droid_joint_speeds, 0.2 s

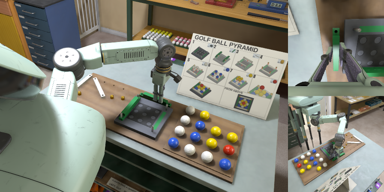R joints -21 110 90 86 70 92 41, 737 -220 48, 0 0 -100, -96 28 0, 19. Torso joints 593. Base. Camera -50 -296 703, 75 14 -64, 22 -98 4

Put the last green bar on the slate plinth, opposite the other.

[0.00, 0.00, 0.00, 0.00, 0.00, 0.00, 0.00, 1.00, 0.000, 0.000, 0.000, 0.00]
